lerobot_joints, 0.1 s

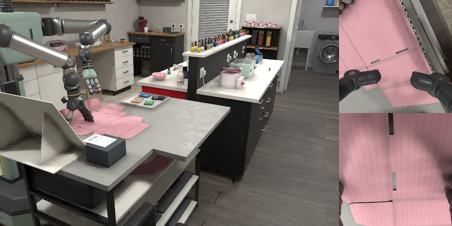R joints 94 16 -122 79 -58 7 66, 594 -106 17, 6 1 -100, 1 100 1, 126, tips 0 -76 144, 23 75 146, 0 73 146, -23 74 146. L joints 91 39 -101 117 -66 -17 128, 509 109 101, 27 -17 -95, -76 56 -32, 33, tips 0 26 129, 23 -103 129, 0 -24 130, -23 -103 129. Torso joints 735. Base. Camera 1583 -1079 588, -41 84 -36, 90 44 1
{"right_j1.pos": 94.2, "right_j2.pos": 15.6, "right_j3.pos": -122.1, "right_j4.pos": 78.8, "right_j5.pos": -58.1, "right_j6.pos": 6.7, "right_j7.pos": 65.6, "right_grip.pos": 100, "right_thumb_x.pos": 0.0, "right_thumb_y.pos": -76.3, "right_thumb_z.pos": 144.3, "right_index_x.pos": 23.0, "right_index_y.pos": 75.4, "right_index_z.pos": 145.9, "right_middle_x.pos": 0.0, "right_middle_y.pos": 73.2, "right_middle_z.pos": 146.4, "right_ring_x.pos": -23.0, "right_ring_y.pos": 74.0, "right_ring_z.pos": 146.4, "left_j1.pos": 90.7, "left_j2.pos": 39.2, "left_j3.pos": -101.1, "left_j4.pos": 117.0, "left_j5.pos": -66.4, "left_j6.pos": -17.4, "left_j7.pos": 128.5, "left_grip.pos": 26, "left_thumb_x.pos": 0.0, "left_thumb_y.pos": 26.2, "left_thumb_z.pos": 128.6, "left_index_x.pos": 23.0, "left_index_y.pos": -102.9, "left_index_z.pos": 128.8, "left_middle_x.pos": 0.0, "left_middle_y.pos": -24.1, "left_middle_z.pos": 130.5, "left_ring_x.pos": -23.0, "left_ring_y.pos": -103.1, "left_ring_z.pos": 128.7, "t1.pos": 735.2, "forward.pos": 0.0, "left.pos": 0.0, "turn_left.pos": 0.0}

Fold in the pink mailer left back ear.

{"right_j1.pos": 92.7, "right_j2.pos": 14.9, "right_j3.pos": -123.2, "right_j4.pos": 78.3, "right_j5.pos": -56.8, "right_j6.pos": 5.6, "right_j7.pos": 64.4, "right_grip.pos": 93, "right_thumb_x.pos": 0.0, "right_thumb_y.pos": -55.8, "right_thumb_z.pos": 150.2, "right_index_x.pos": 23.0, "right_index_y.pos": 48.4, "right_index_z.pos": 152.9, "right_middle_x.pos": 0.0, "right_middle_y.pos": 74.2, "right_middle_z.pos": 146.5, "right_ring_x.pos": -23.0, "right_ring_y.pos": 73.8, "right_ring_z.pos": 146.5, "left_j1.pos": 91.8, "left_j2.pos": 42.3, "left_j3.pos": -100.8, "left_j4.pos": 113.2, "left_j5.pos": -65.5, "left_j6.pos": -10.5, "left_j7.pos": 113.8, "left_grip.pos": 26, "left_thumb_x.pos": 0.0, "left_thumb_y.pos": 26.4, "left_thumb_z.pos": 128.2, "left_index_x.pos": 23.0, "left_index_y.pos": -103.7, "left_index_z.pos": 128.0, "left_middle_x.pos": 0.0, "left_middle_y.pos": -24.2, "left_middle_z.pos": 130.5, "left_ring_x.pos": -23.0, "left_ring_y.pos": -103.4, "left_ring_z.pos": 129.0, "t1.pos": 733.9, "forward.pos": 0.1, "left.pos": 0.0, "turn_left.pos": 0.0}
